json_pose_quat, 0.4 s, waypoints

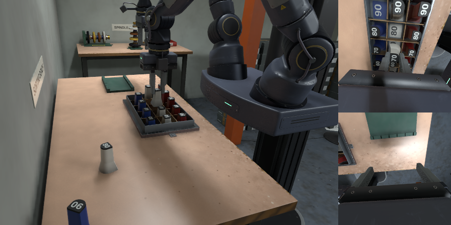R 341 -401 182, 0 0 -100, -1 -100 0, 110. L 390 -45 93, 0 0 -100, -100 0 0, 23. Base. Camera 643 700 364, -34 -85 -41, -93 35 5
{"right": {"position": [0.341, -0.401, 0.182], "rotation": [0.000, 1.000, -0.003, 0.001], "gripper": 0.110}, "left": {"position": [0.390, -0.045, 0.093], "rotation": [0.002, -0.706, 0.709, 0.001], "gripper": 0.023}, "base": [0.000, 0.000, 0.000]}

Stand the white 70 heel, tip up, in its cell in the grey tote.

{"right": {"rotation": [0.001, 1.000, -0.004, -0.001]}, "left": {"position": [0.391, -0.045, 0.067], "rotation": [0.000, -0.707, 0.707, 0.000], "gripper": 0.000}}
